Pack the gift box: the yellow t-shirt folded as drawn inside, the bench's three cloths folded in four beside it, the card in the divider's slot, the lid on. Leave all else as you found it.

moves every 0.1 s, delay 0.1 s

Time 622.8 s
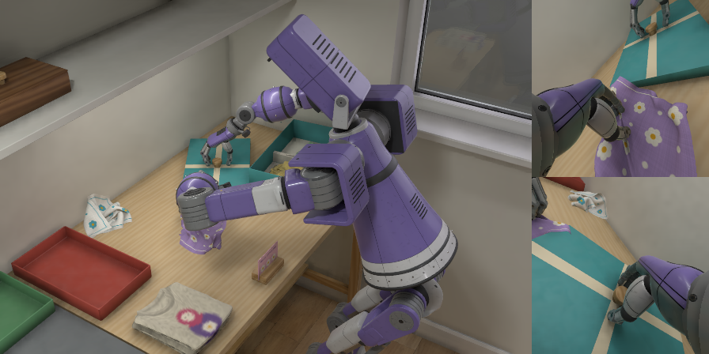C534 R460809739498600500400498500055t515512625i521582625m504582625r488583622e552734724 L444815668498600503554504416031t515476624i521431626m504430626r488430621e461740576

hold
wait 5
Rt500503500i500497500m500497500r500497500
Rt500505500i500495500m500495500r500495500
Ri500495500m500495500r500495500
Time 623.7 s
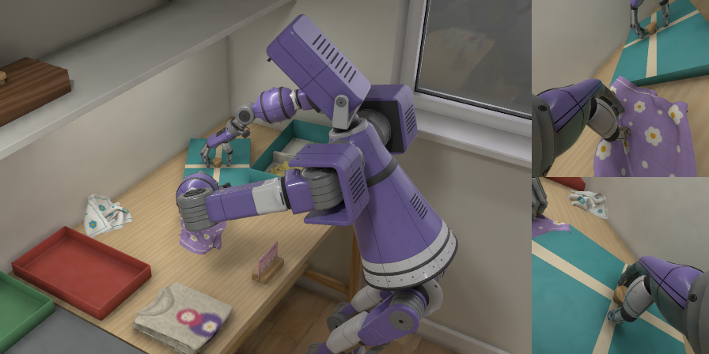C534 R459809739498600500400498500055t515512625i521582625m504582625r488582622e551735724 L444816668498600503554504416031t515476624i521431626m504430626r488430621e461741576

Rt500504500i500495500m500495500r500495500
Rt500504500i500495500m500495500r500495500
Rt500504500i500495500m500495500r500495500
Rt500504500i500495500m500495500r500495500
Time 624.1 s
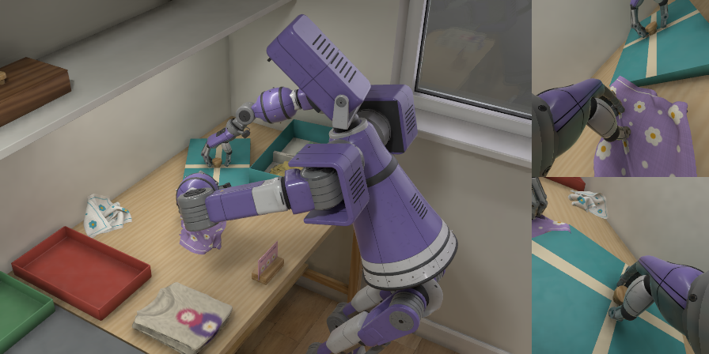C534 R459809739498600500400498500042t515518625i521575625m504575625r488576622e551735724 L444816668498600503554504416031t515476624i521431626m504430626r488430621e461741576

Rt500505500i500495500m500495500r500495500
Rt500505500i500495500m500495500r500495500
Rt500505500i500495500m501500500r500495500
Rt500505500i500499500m500501500r500495500
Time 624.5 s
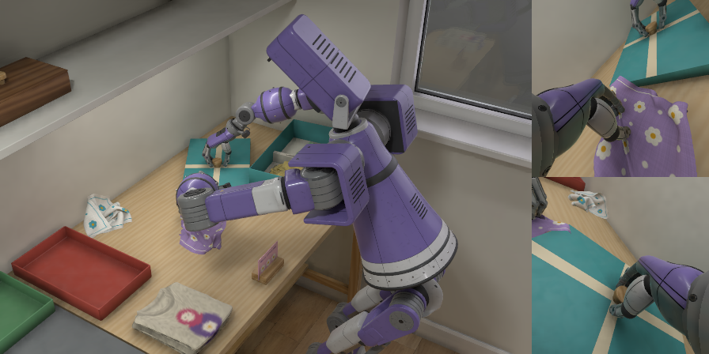C534 R459809739498600500400498500031t515523625i521569626m504570626r488569622e551735724 L444816668498600503555504416031t515476624i521431626m504430626r488430621e461741576

Rt500505500r500495500
Rt500506500r500495500
Rt500502499i500498499m500499499r500498500
Rt500510497i500492498m500496499
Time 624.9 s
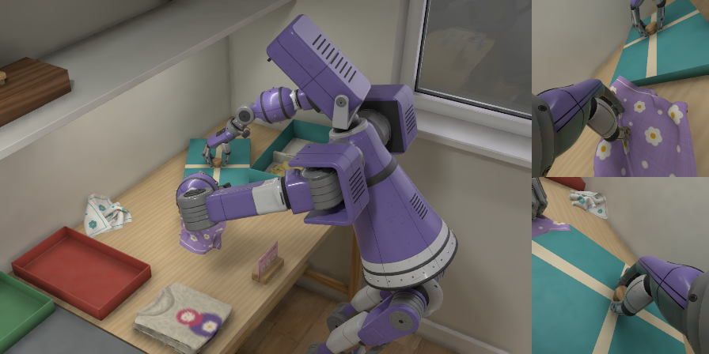C534 R459809739498600500400498500027t515528625i521569626m504571626r488563622e551735724 L444816668498600503554504416031t515476624i521431626m504430626r488430621e461741576

Rt501518494i500487497m500493498r500501500
Rt502523492i499485496m500492498
Ri499486496
Rt503521493i499485496m501493498r500499500 L500501500
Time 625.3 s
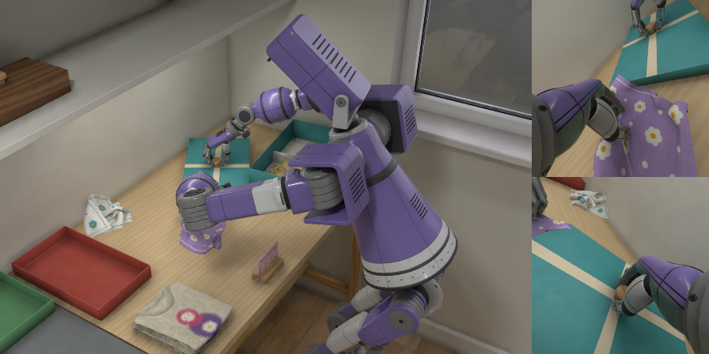C534 R459810739498600500400498500020t515532623i522566625m504568625r488563622e551735724 L444816668498600503554504416031t515476624i521431626m504430626r488430621e461741576

hold
Rt503522492i499484495
Rm500492498
Rt503523491
Rt503524491i499484495m500492497
L500501500
Rt504525490i499483494
hold
